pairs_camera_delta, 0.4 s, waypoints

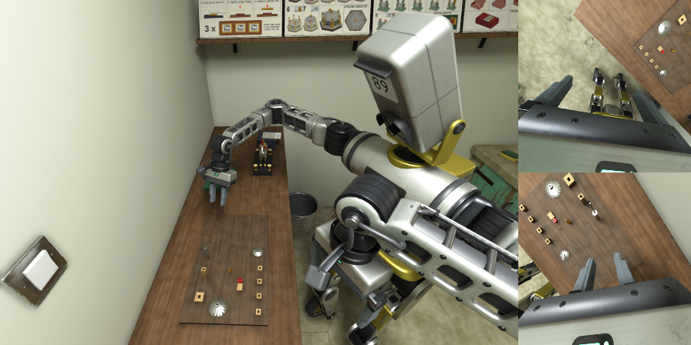R -150 101 891, -12 94 33, -90 -24 36, 34. L 140 205 434, 3 79 61, -47 -53 71, 110. Base. Camera 809, -3 -79 -61

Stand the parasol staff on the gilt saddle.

R: position x=-45 y=+100 z=-69 rotation rx=-0.2 ry=-0.3 rz=+0.4 | base forward=+0 left=+0 turn_left=+0.0
